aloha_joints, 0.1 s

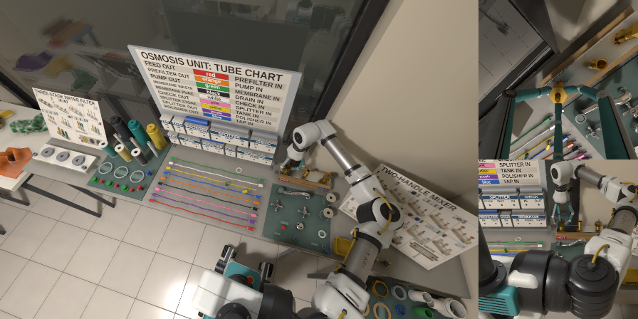R joints 94 24 -86 72 -92 91 21, 638 -42 84, 4 3 -100, -90 -44 -5, 30, tips 0 -22 199, 19 10 199, -18 11 199. Torso joints 307. Base. Camera 102 19 971, 47 19 -86, 36 -93 0
[1.643, 0.427, -1.496, 1.248, -1.605, 1.589, 0.368, 0.17, 0.000, -0.022, 0.199, 0.019, 0.010, 0.199, -0.018, 0.011, 0.199, 0.307, 0.000, 0.000, 0.000]

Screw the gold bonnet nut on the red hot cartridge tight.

[1.645, 0.426, -1.496, 1.249, -1.607, 1.593, 0.981, 0.09, 0.000, -0.012, 0.196, 0.006, 0.004, 0.195, -0.007, 0.003, 0.195, 0.307, 0.000, 0.000, 0.000]
